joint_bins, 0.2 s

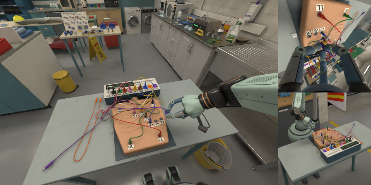R joints 36 -15 136 52 69 -129, 284 -1 176, 30 60 -75, 30 69 66, 9, tips 0 -18 146, 9 2 145, -10 0 145. Torso joints 186. Base. Head -13 46. Camera 56 193 586, 68 -16 -72, -22 -97 0

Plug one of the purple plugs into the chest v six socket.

145 155 117 127 148 91 0 128 128 128 128 128 128 128 128 128 128 128 128 128 128 128
